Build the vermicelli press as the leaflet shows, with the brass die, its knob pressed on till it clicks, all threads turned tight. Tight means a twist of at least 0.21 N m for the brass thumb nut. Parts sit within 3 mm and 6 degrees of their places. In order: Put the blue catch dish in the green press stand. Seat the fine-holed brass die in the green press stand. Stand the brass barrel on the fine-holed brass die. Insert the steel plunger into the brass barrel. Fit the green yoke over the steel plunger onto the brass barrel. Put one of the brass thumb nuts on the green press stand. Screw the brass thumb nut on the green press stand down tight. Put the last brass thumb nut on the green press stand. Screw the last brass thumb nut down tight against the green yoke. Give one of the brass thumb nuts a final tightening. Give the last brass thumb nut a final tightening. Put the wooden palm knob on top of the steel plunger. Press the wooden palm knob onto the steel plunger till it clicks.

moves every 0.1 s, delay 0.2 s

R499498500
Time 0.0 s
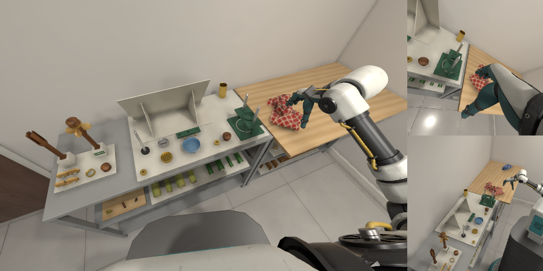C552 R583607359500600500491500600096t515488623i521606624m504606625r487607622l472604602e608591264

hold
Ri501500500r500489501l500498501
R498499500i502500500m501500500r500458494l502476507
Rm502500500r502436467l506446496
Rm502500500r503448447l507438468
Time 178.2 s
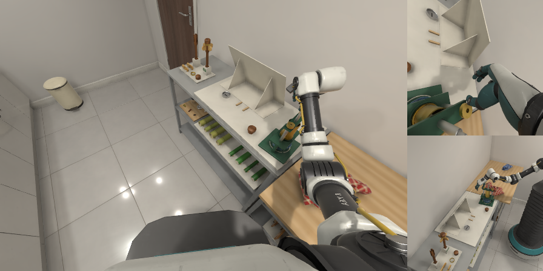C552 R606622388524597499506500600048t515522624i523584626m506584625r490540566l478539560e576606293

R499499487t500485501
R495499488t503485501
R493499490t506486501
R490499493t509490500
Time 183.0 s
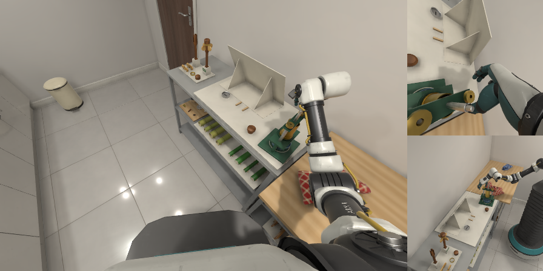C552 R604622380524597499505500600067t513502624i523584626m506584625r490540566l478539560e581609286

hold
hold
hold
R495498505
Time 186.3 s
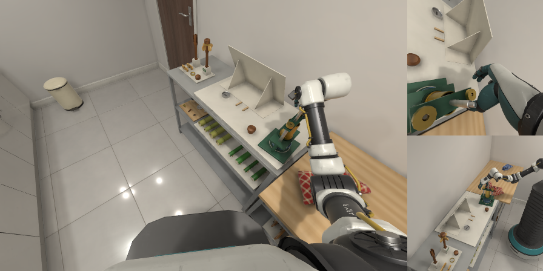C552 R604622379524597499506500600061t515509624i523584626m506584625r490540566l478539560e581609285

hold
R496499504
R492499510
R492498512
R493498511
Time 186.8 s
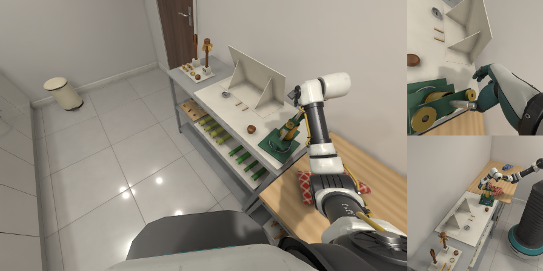C552 R603623381524597498506500600062t514508624i523584626m506584625r490540566l478539560e581609286

R496498510t502508500
R498498510t501511501
R501498509t499514500
R504499509t497515500
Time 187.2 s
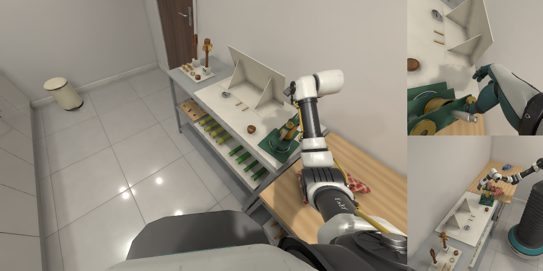C552 R601622385524597498506501600069t518500624i523584626m506584625r490540566l478539560e576609291

R507499507t494517500
R510499504t491515500
R512498501t489510499
R512498499t488504499
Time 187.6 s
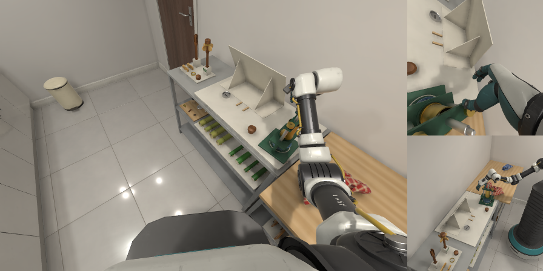C552 R603622388524597498506500600058t523512624i523584626m506584625r490540566l478539560e575607293

R510498504t490497500
R509498509t494494500
R511497500t501492501
R513497485t505492501
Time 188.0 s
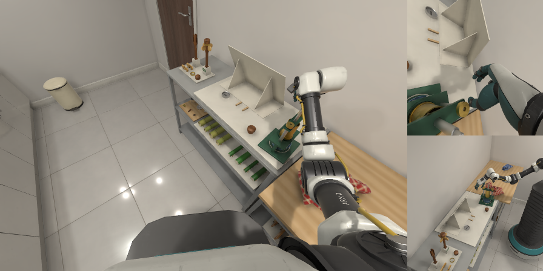C552 R606623389524597498506500600051t510519624i523584626m506584625r490540566l478539560e576605294

R508498472
R499498470500497501500
R494498478500484503500
R493499486499469506500
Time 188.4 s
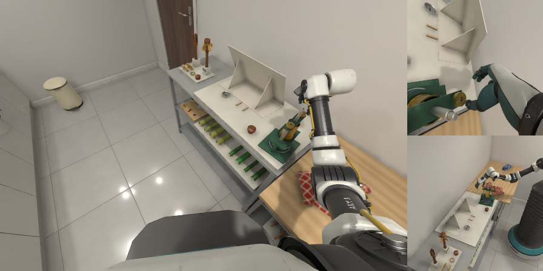C552 R610622383524597499505500600059t514510625i523584626m506584625r490540566l478539560e581605289

R494498492498461509500
R494498493497459509500
R494497494496459509500
R494498494495460508500
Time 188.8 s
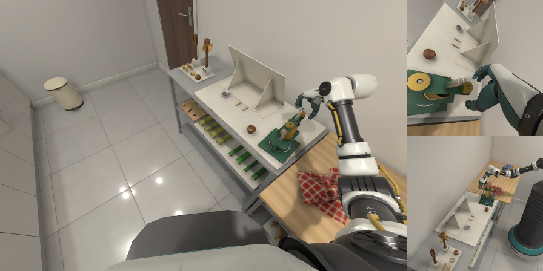C552 R608623378515599505465501594059t515510625i523584626m506584625r490540566l478539560e593601281

R494498495495463507500
R493498496495465505500
R493497496496474504500
R495497497497486502500
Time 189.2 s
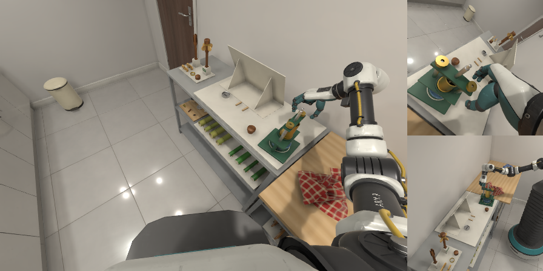C552 R605623376503600503422500562059t515510625i523584626m506584625r490540566l478539560e594592289

R499498497499496500500
hold
hold
hold
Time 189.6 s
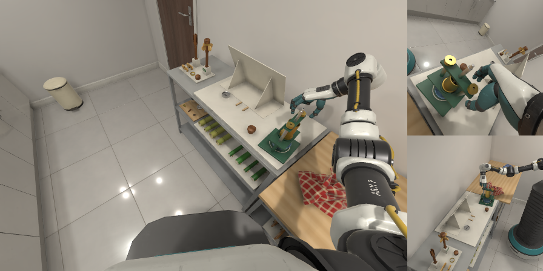C552 R604623375500600500411500547059t515510625i523584626m506584625r490540566l478539560e589586299

R498498499t500501500m500499500
Rt500512500i500489500m500488500
hold
Rt500511500i500489500m500488500
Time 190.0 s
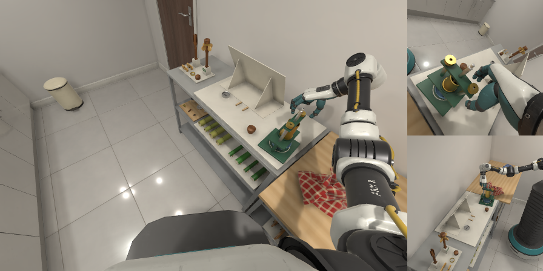C552 R604623375500600500412500547059t515511625i523584626m506584625r490540566l478539560e589586299

Rt500511500i500487500m500488500
Rt500511500i500487500m500488500
Rt500506500i500494500m500495500
Rt501508497i499496498m500497498r500501499l501500499
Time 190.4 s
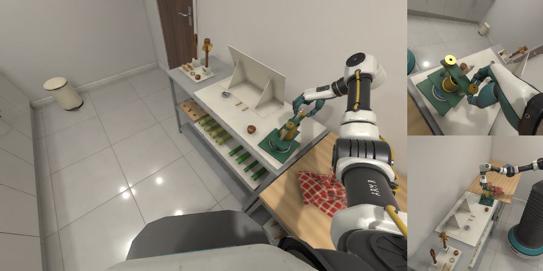C552 R604623375500600500412500547028t515525625i523568626m506568625r490540566l478539560e589586299

Rt503523491i498490496m500491495r500500497l501500497
Rt504535484i498484493m499484492
Ri498483494r500500497
R498497498500503500500t504534485i498480493m499482492r500500497l501500498
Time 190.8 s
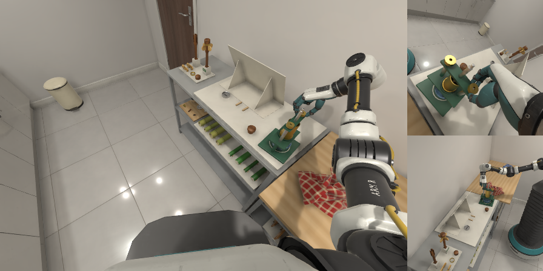C552 R604623375500600500412500547022t515529624i523566625m506566625r490540564l479539558e589586298

R498496498500507500500l501500498
R499496498500512500500t502526490i498484495m500486495r500500497l500500498
R499496497500516500500t502524491i497486496m501489496r500500497l500500498
R499496497501518500500l500500498
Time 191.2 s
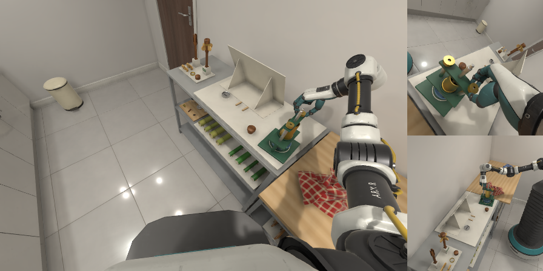C552 R604623375500600500415500552020t515530624i525565625m505565624r490540561l480539555e589587297

R499497498501518500500m501488495r500501498l500501498
R499497498500517500500t505527490i497484495m500485494l500501498
R499497498500514500500t506531487i497482494m499483493
R499497498500509500500t507532486m499483492r499501499l500501499
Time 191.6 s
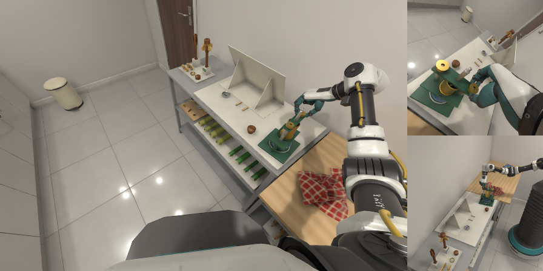C552 R604623375500600500430500571021t513530624i525566625m506566625r490540558l479540553e594592288

Rt507534485i496481493m499482492
Rr500501499l500501499
Rr500501499
hold
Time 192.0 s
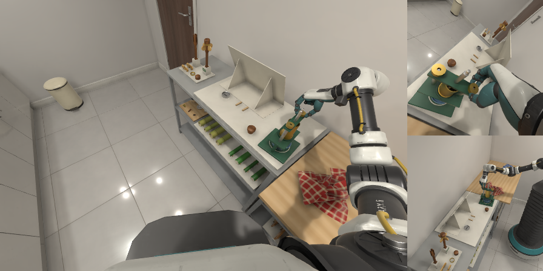C552 R604623375499600500438500579020t513530624i524565625m506565625r490541557l478541551e596594284

R499497498500502499500
R499496498500508499500
R499496498500514500500
R499497498500517500500
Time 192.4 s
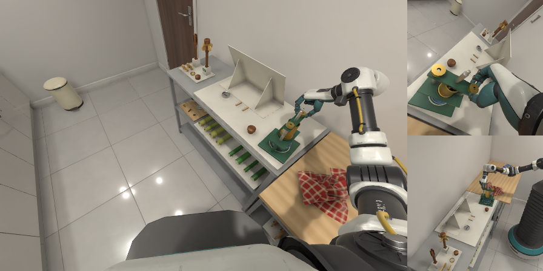C552 R604623375500600500440500580020t514530624i524565625m505565625r490542556l478541551e596594284

R499497498500516500500
R499496498500510500500
hold
hold
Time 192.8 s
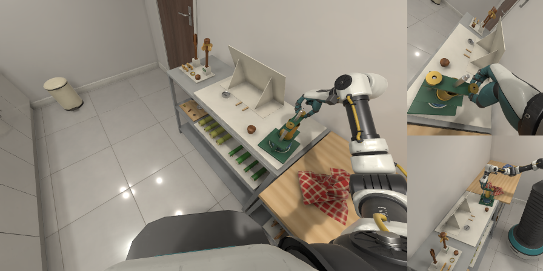C552 R604623375500600500458500591020t514530624i524566625m505565625r490542556l478541551e598596280

R499496498501501499500
R499497498500507499500
R499497498500514500500
R499497498500518500500
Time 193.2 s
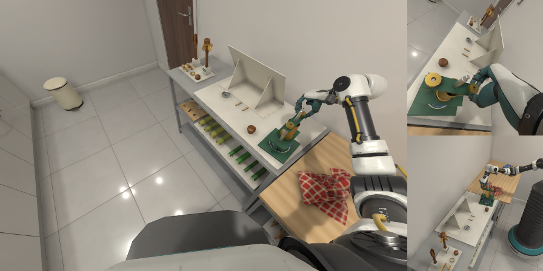C552 R604623375500600500460500592020t514530624i524566625m505565625r490542556l478541551e598596279

R499496498500519500500
R499497498500519500500
R499497498500517500500
R499496498500511500500t506531487i497482493m500485493r500501499
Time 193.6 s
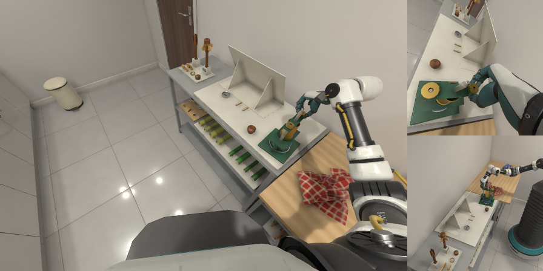C552 R604623375500600500483500599020t514530624i524566625m505565625r490542556l478541551e598599276

Rt505525491i498484495m501487495l500501500
R499496498500501499500t506529488i497483494m500486494
Rt506532486i497481493m500484493
Rt505534485i497480492m500483492
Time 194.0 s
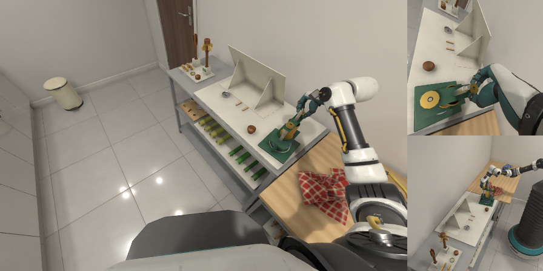C552 R604623375500600500497500600021t515530624i524566625m506565625r490543556l478542551e596601275

R499497498500500500500m500483492
R499497498500503500500
R498497498500507500500
R498497498500508500500
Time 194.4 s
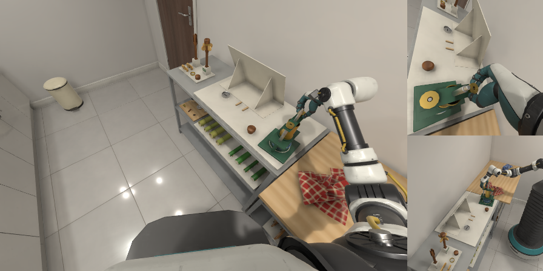C552 R604623375500600500497500600020t515530624i525565625m506565625r490543555l478542551e596601275

hold
hold
hold
Rt504518494i497490497m500491496
